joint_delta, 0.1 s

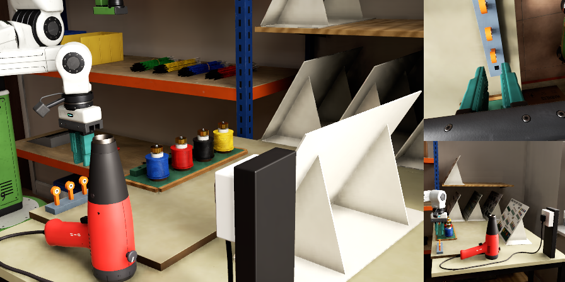R joints 83 83 -95 132 82 -91 -40, 705 -177 113, 0 0 -100, -100 1 0, 22. Torso joints 363. Base. Camera 1650 -905 484, -59 75 -28, 79 61 -3

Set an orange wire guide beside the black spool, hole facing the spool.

R507494488490485504485500
